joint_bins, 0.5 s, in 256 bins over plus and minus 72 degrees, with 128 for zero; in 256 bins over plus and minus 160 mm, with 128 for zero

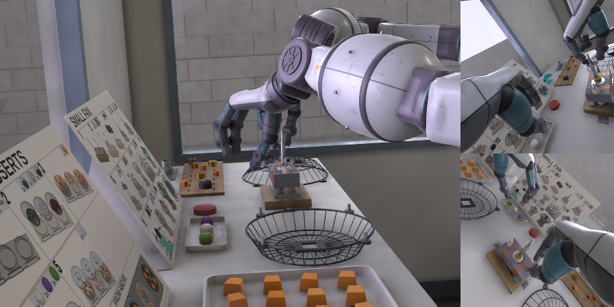R joints 132 57 -90 125 71 -66 44, 670 -124 131, -2 -2 -100, 87 49 -3, 2, tips 23 41 153, 24 73 155, 9 55 81. L joints 115 59 -76 120 66 -43 25, 744 97 147, 25 -24 -94, -69 64 -35, 40, tips 22 -28 153, 30 -88 154, 6 -88 154. Torso joints 278. Base. Camera 707 1263 386, 5 -98 -20, -100 -4 -5

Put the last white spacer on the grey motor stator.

126 129 128 129 126 131 129 0 128 128 128 128 128 128 128 128 128 128 128 128 128 128 128 128 85 128 128 128 128 128 128 128 128 128 128 128 128 128
